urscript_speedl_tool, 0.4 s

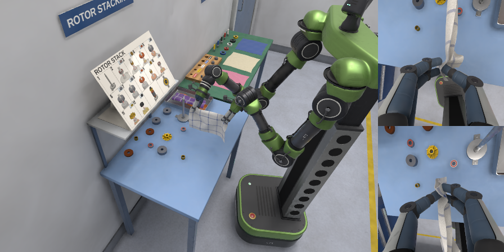R 54 927 1084, -29 96 -5, 39 17 90, 0, tips 0 -5 142, 12 7 144, -12 6 144. L 218 927 1004, -43 90 2, 37 16 92, 0, tips 0 6 141, 12 -6 144, -12 -7 144. Base. Camera 1153, 2 70 71, 100 -2 0

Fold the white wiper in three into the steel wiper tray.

speedl(in_tool([0.001, 0.003, 0.001, 0.00, 0.00, 0.00]), a=5) # right
rq_move(255) # right
set_thumb([0.000, 0.000, 0.000]) # right
set_index([0.000, 0.000, 0.000]) # right
set_middle([0.000, 0.000, 0.000]) # right
speedl(in_tool([0.001, 0.003, 0.001, 0.00, 0.00, 0.00]), a=5) # left
rq_move(255) # left
set_thumb([0.000, 0.000, 0.000]) # left
set_index([0.000, 0.000, 0.000]) # left
set_middle([0.000, 0.000, 0.000]) # left
set_base([-0.087, -0.264, 0.000])
